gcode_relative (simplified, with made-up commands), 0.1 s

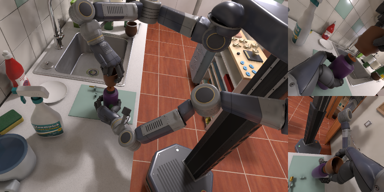R 483 -291 241, 0 -1 -100, -49 87 -1, 51, tips 15 13 124, 24 79 125, 6 80 125, -10 43 56, -22 42 51. L 485 -288 93, -49 -84 -24, -86 51 1, 58, tips 15 -10 124, 24 -83 125, 7 -83 125, -10 -43 56, -22 -42 51. Base. Camera 661 214 720, -39 -56 -73, -89 43 14

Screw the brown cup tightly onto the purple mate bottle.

T1 G91 G1 X-0.3 Y-0.1 Z-7.7 A0.0 B0.0 C0.0 S36.3
T2 G91 G1 X0.0 Y0.0 Z0.0 A0.0 B0.0 C0.0 S43.1
